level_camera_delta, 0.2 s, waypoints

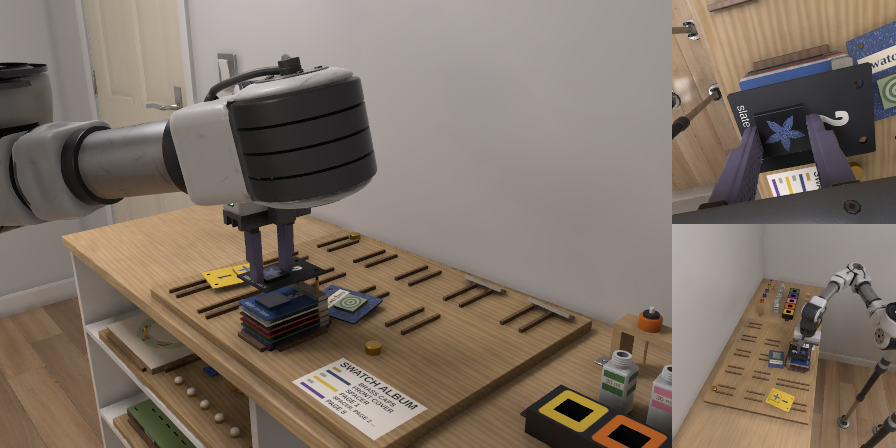R -97 328 787, 0 100 0, 77 0 63, 37. Base. Camera 448, -1 32 95, 100 2 0

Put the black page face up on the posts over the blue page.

R500504499500499500463 B500500500
